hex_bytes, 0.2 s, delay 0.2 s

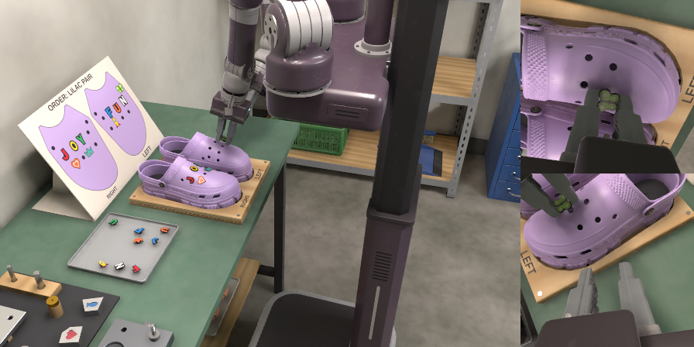R -74 763 1375, -47 70 -53, -79 -7 61, 24. L -108 776 1256, -23 97 4, 93 23 -28, 18. Base. Camera 903, -1 58 81, 100 1 0

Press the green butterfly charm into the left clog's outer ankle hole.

802804805800800800BE97FB7FB8048098057FCFFC800800800
